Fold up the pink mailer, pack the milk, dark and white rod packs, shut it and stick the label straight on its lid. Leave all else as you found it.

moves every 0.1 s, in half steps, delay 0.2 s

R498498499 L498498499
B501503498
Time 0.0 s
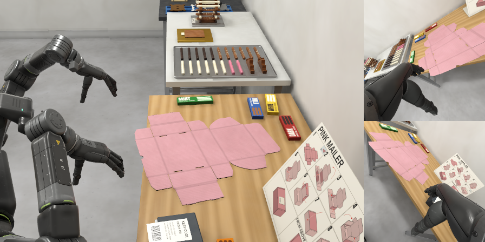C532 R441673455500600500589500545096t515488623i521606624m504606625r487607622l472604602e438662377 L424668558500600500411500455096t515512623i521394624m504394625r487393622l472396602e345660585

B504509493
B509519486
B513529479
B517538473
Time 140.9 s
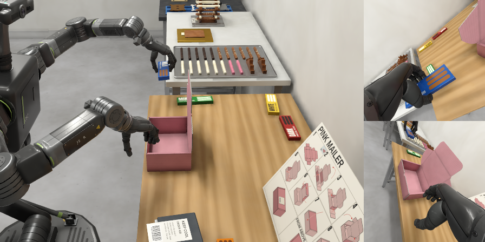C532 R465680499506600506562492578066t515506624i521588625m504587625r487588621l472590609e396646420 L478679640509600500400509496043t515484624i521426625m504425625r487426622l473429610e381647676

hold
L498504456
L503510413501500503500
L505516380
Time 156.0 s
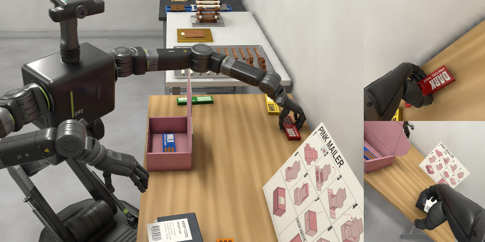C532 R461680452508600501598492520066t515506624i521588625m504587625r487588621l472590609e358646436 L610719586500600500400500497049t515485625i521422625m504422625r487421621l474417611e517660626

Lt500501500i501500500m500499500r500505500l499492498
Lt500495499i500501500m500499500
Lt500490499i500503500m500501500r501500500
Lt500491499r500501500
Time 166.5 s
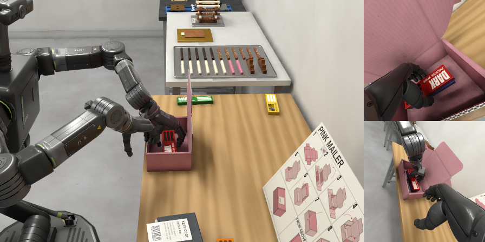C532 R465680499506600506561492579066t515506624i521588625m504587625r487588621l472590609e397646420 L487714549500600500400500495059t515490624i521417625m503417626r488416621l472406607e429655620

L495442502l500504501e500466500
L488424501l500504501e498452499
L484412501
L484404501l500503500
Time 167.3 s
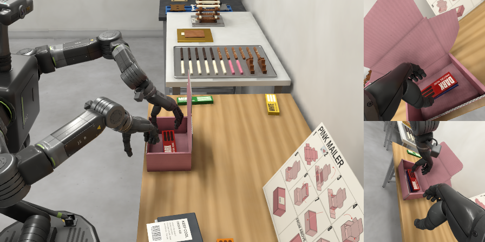C532 R465680499506600506561491579066t515506624i521588625m504587625r487588621l472590609e397646420 L484691552500600500400500494059t515490624i521416625m504416626r488416621l472414609e426642626

L500500624500492500500e459498587
L500498620500492500500
L500500620500490500500
L500500620500490500500
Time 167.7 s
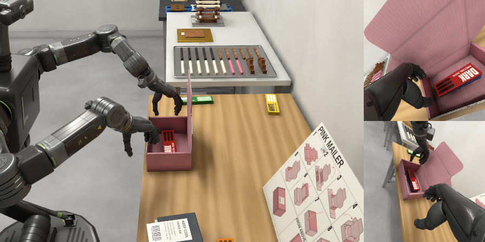C532 R465680499506600506561492579066t515506624i521588625m504587625r487588621l472590609e397646420 L484691577500600500401500487059t515490624i521416625m504416626r488416621l472414609e418643643

L501502623500490500500
L500500620500492500500e447506562
L500500620500492500500e444504559
L500498620500492500500e445504552
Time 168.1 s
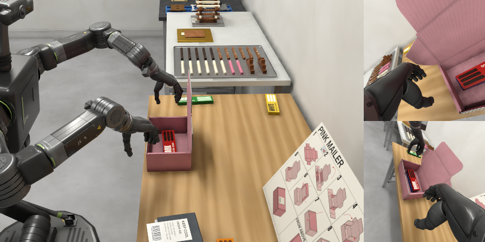C532 R465680499506600506561492579066t515506624i521588625m504587625r487588621l472590609e397646420 L484691598500600500402500482059t515490624i521416625m504416626r488416621l472414609e408645657

L501498623500490500500e445510548
L502500621500490500500e449508541
L500500620501492498500
L501502618501492498500
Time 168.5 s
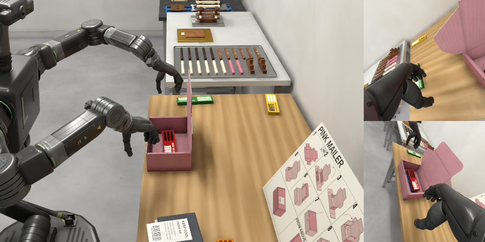C532 R465680499506600506561492579066t515506624i521588625m504587625r487588621l472590609e397646420 L484692621500600500403500476059t515490624i521416625m504416626r488416621l472414609e397647666

L501500623500492500500
L500500620500492500500
L501500618500490500500
L499500617503490499500
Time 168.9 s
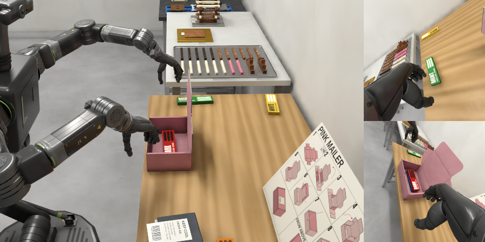C532 R465680499506600506561492579066t515506624i521588625m504587625r487588621l472590609e397646420 L485692647500600499404500471059t515490624i521416625m504416626r488416621l472414609e388649672

L501498618503490499500e481500510
L500498620500492500500e485498508
L500498620500492500500e491500504
L500498620500492500500e500504500
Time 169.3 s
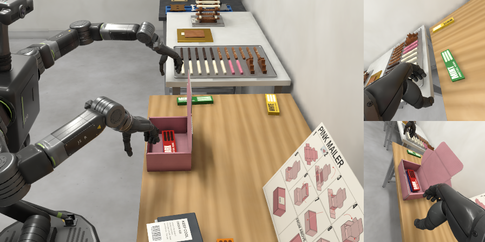C532 R465680499506600506561492579066t515506624i521588625m504587625r487588621l472590609e397646420 L485693670500600500406500465059t515490624i521416625m504416626r488416621l472414609e384650674

L501500618501490498500e506504497
L501500618501490498500e515502492
L499498592
L498498551
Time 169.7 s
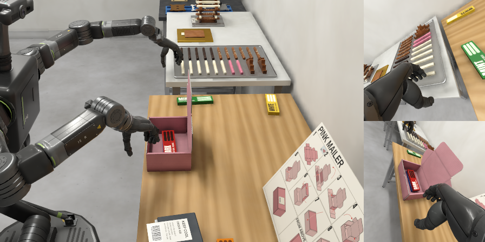C532 R465680500506600506561492579066t515506624i521588625m504587625r487588621l472590609e397646420 L485693691500600499408500460059t515490624i521416625m504416626r488416621l472414609e385650674

hold
hold
hold
L498496499500498500500 B502502497
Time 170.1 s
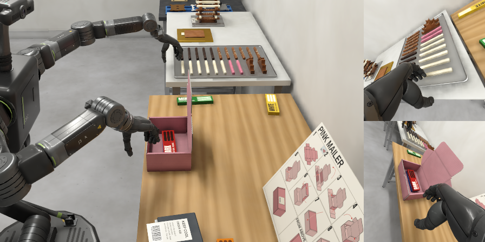C532 R465680500506600506561492579066t515506624i521588625m504587625r487588621l472590609e397646420 L485693700500600500409500458059t515490624i521416625m504416626r488416621l472414609e386651673

B509508487
B518516472
B528524456
L505506503 B537530444
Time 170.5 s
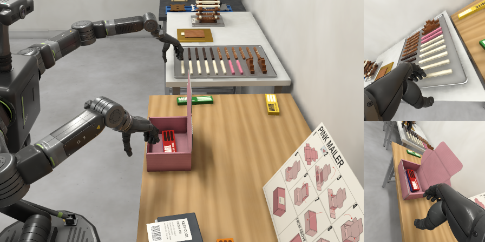C532 R465679498506600506563491577066t515506624i521588625m504587625r487588621l472590609e396646421 L490692698501600500408501460059t515490624i521416625m504416626r488416621l472414609e395650675

B544535434
B548539428
B550540424
B550540424
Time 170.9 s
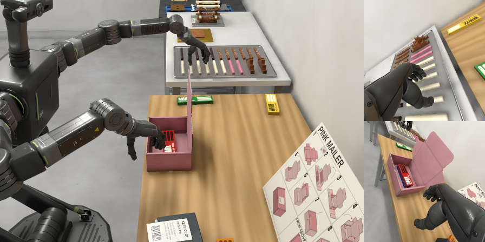C532 R472680491507600505575492566066t515506624i521588625m504587625r487588621l472590609e390646427 L530693684500600499403500476059t515490624i521416625m504416626r488416621l472414609e434651677

B548538428
B543535434
B537530443
B529524455
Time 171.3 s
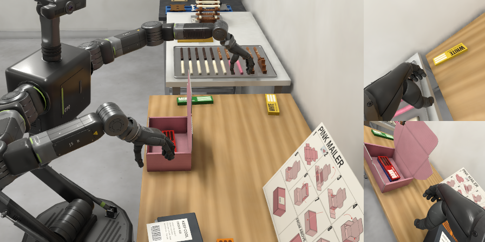C532 R479680479508600503588492546066t515506624i521588625m504587625r487588621l472590609e384646435 L581694653500600499400500499059t515490624i521416625m504416626r488416621l472414609e480650670

L494492499501500498500 B519516469
B509508485
hold
hold
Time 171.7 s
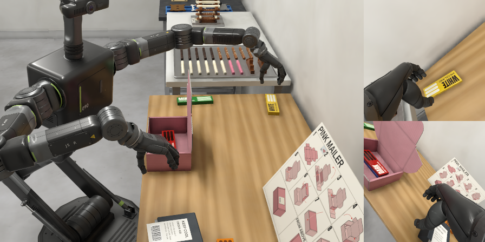C532 R481680474508600502592492538066t515506624i521588625m504587625r487588621l472590609e381646439 L599694637500600500400500509059t515490624i521416625m504416626r488416621l472414609e500650664

hold
hold
hold
hold
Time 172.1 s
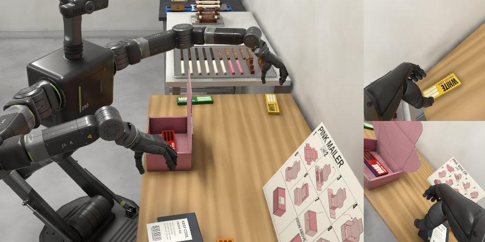C532 R480680473508600502592492537066t515506624i521588625m504587625r487588621l472590609e381646439 L598693637500600500400500509059t515490624i521416625m504416626r488416621l472414609e500650663

hold
hold
L496496500
hold
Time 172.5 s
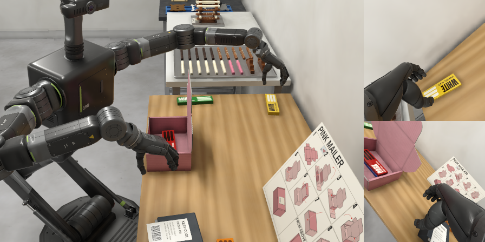C532 R480680474508600502592492537066t515506624i521588625m504587625r487588621l472590609e381646439 L599693637500600500400500509059t515490624i521416625m504416626r488416621l472414609e500650663

L498498499t500501500i500499500m500499500r500499500l500499500
L499518502t500506500i500493500m500494500r500493500l500494499
L502546505
L501550507500498500500t500505500
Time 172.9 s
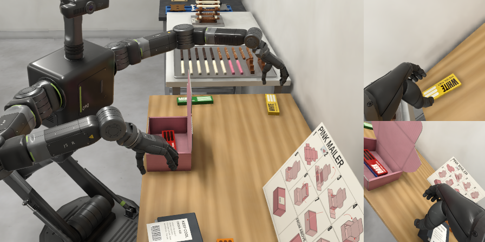C532 R480680474508600502592492537066t515506624i521588625m504587625r487588621l472590609e381646439 L599694637500600500400500509062t515492624i521415625m504414626r488414622l472412609e500651663

L501526503
hold
hold
hold
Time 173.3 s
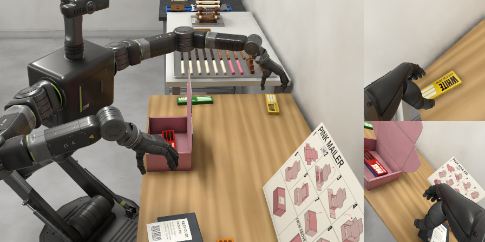C532 R480680474508600502592492537066t515506624i521588625m504587625r487588621l472590609e381646439 L599701637500600500400500508071t515496624i521410625m504410626r488409621l472408608e500653663

L501526494t500496500i500504500m500504500r500504500l500506501
L507554488t500495500i500506500m500505500r500505500
L507570486502502501500t500495500m500505500r500505500
L505564487t500496500m500501500r500504500
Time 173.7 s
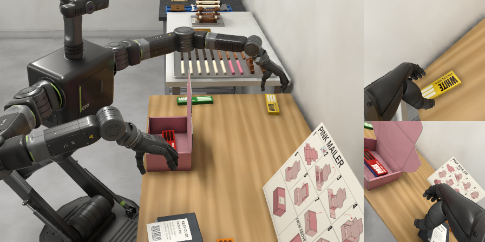C532 R480680474508600502592492537066t515506624i521588625m504587625r487588621l472590609e381646439 L600708636500600500400500508064t515493624i521414625m504414626r488413621l472413609e501655662

L501556494t501485499i499508500m500504499
L497544496t500498500i500502500m500501500
L497524501t500502500i500499500
hold
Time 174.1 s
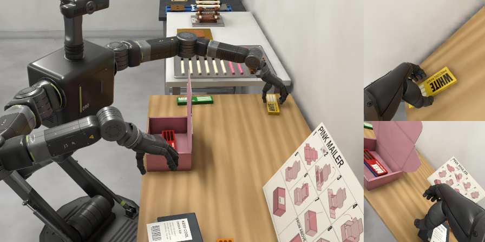C532 R480680474508600502592492537066t515506624i521588625m504587625r487588621l472590609e381646439 L601718635500600500400500509050t516484624i521420625m504417625r488416621l472414609e502659660

Li500498500
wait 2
Lt500495500i500505500m500505500r500505500l500505500
hold
Lt500495500i500505500m500505500r500505500l500505500
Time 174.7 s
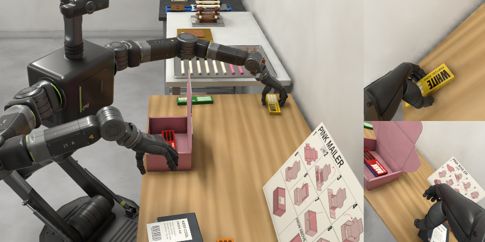C532 R480680474508600502592492537066t515506624i521588625m504587625r487588621l472590609e381646439 L601719635500600500400500509058t515490624i521416625m504416626r488416621l472414609e502660660

Lt500496500i500505500m500506500r500505500l500505500
Lt500496500i500505500r500505500l500505500
Lt500496500i500505500m500506500r500505500l500505500
Lt500498500i500501500m500501500r500505500l500505500
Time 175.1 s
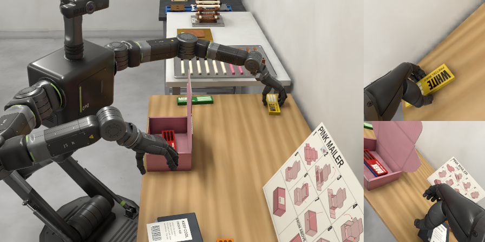C532 R480680474508600502592492537066t515506624i521588625m504587625r487588621l472590609e381646439 L601719635500600500400500509046t515484625i521423625m504423626r488423622l472421609e502660660

Lt500493499i500502500m500501499
Lt500490499i500503500r500501500
Li500503499
Lt500490498i500505499m500504499l500502500
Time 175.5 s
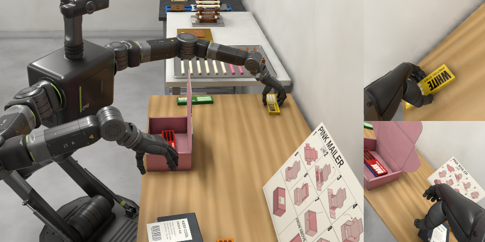C532 R480680474508600502592492537066t515506624i521588625m504587625r487588621l472590609e381646439 L601719635500600500400500509045t516484625i521424626m504424625r488426622l472427609e502660660

hold
Lt499491499
hold
hold
L500482500500498500500
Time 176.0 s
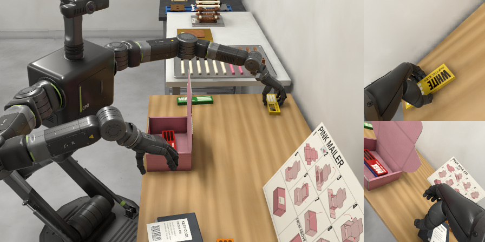C532 R480680474508600502592492537066t515506624i521588625m504587625r487588621l472590609e381646439 L601719635500600500400500509044t516483624i521424625m504425625r488425622l472429609e502660660

L502466501
L502442501498498499500e500474500
L498426499
L496414498
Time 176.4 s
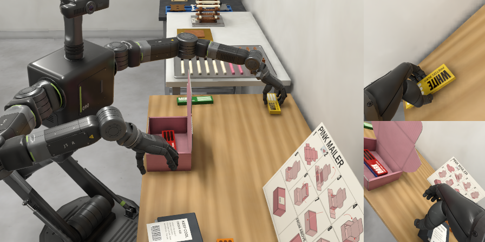C532 R480680474508600502592492537066t515506624i521588625m504587625r487588621l472590609e381646439 L601716635500600500400500508044t515483625i521424625m504425625r488425622l472429609e502658660

L492418494
L473432470501506498500
L449450443499514497500
L431460425499520497500
